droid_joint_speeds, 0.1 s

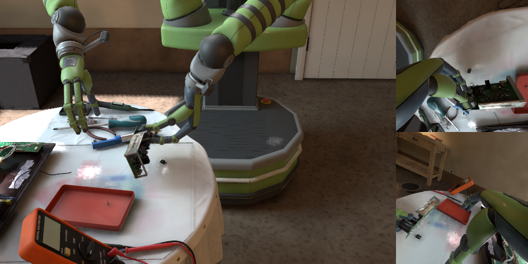R joints 57 58 61 96 -109 23 55, 763 -349 122, 24 22 -95, 97 4 25, 118, tips 15 -28 141, 23 110 144, 6 110 144. L joints -9 77 26 58 -24 46 139, 746 -205 78, 20 -89 -42, 23 -37 90, 25, tips 16 -19 147, 24 -57 146, 6 -62 143. Torso joints 275. Camera 1600 -34 604, -85 -6 -52, -6 100 -2

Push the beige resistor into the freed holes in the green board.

[0.00, 0.00, 0.00, 0.00, 0.00, 0.00, 0.00, 0.00, 0.000, 0.000, 0.000, 0.000, 0.000, 0.000, 0.000, 0.000, 0.000, -0.13, 0.14, -0.05, -0.51, -0.17, 0.54, -0.53, 0.92, 0.000, 0.000, 0.000, 0.000, 0.000, 0.000, 0.000, 0.000, 0.000, 0.000]
